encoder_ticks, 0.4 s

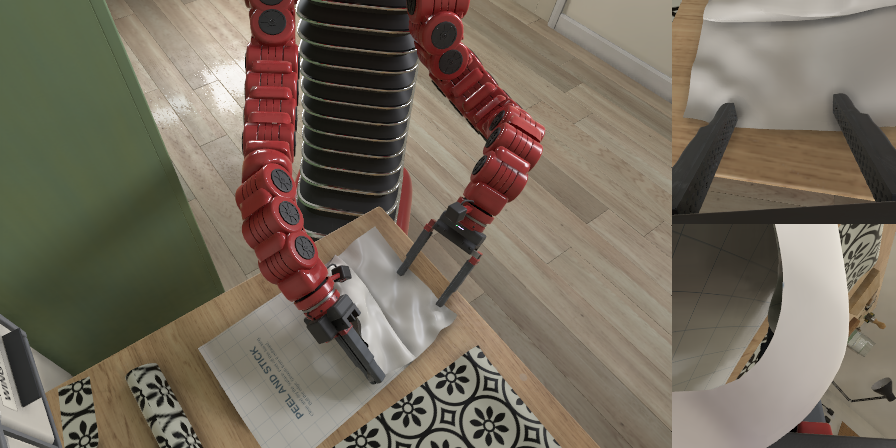R joints -20 21 4 7 49 -18 9, 795 167 835, 48 69 -54, -4 64 77, 2. L joints 22 6 20 29 73 -28 152, 608 230 815, 61 -40 -68, -55 -84 0, 80. Torso joints 604. Camera 1039 149 1595, -56 -11 -82, -19 98 0
1826,2290,2093,2126,2604,1848,2149,2,2293,2114,2271,2376,2882,1725,3779,80,604

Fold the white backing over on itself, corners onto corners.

1815,2286,2106,2129,2586,1859,2174,0,2281,2113,2274,2374,2873,1724,3776,80,604
